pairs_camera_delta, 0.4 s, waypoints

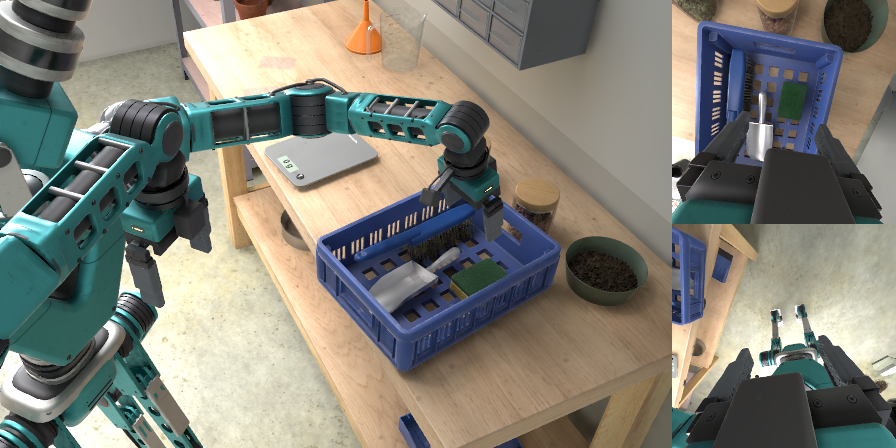R -200 56 912, 1 74 67, -43 61 -67, 94. L 231 -16 1223, 21 61 77, 54 58 -61, 94. Camera 1008, 0 -74 -67

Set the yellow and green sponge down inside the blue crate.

done
